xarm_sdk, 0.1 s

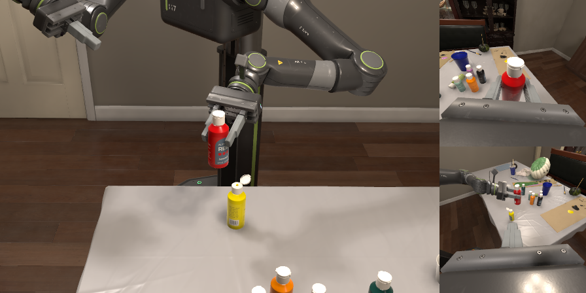R 573 168 1169, -29 81 -50, 94 34 0, 0. L 498 478 1032, 88 33 -34, 35 -94 -1, 42. Camera 1137 1095 1575, -61 -58 -54, -70 72 1
right.set_servo_cartesian([573.0, 168.3, 1169.2, 179.9, -59.9, 109.8])
right.set_gripper_position(0)
left.set_servo_cartesian([498.4, 478.0, 1031.6, -179.1, -69.9, 19.9])
left.set_gripper_position(326)

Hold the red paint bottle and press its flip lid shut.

right.set_servo_cartesian([573.2, 168.0, 1169.1, 180.0, -59.9, 109.8])
left.set_servo_cartesian([481.7, 527.2, 1022.2, -179.2, -69.8, 23.5])
left.set_gripper_position(249)
